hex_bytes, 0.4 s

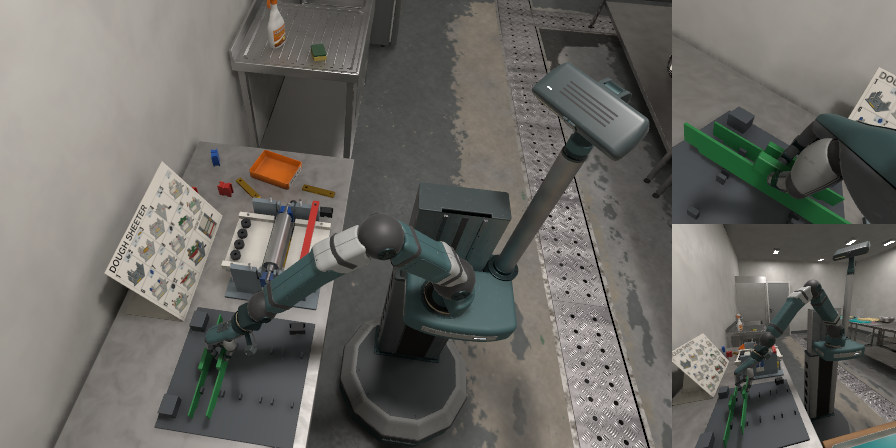R -286 1189 426, -6 96 -28, -99 -2 15, 0, tips 15 37 124, 16 58 126, 7 45 63. Base. Camera 1305, 2 80 59, 100 -2 0

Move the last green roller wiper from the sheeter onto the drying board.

7E67F9858800800800FE6800800800800800800800800800800800800
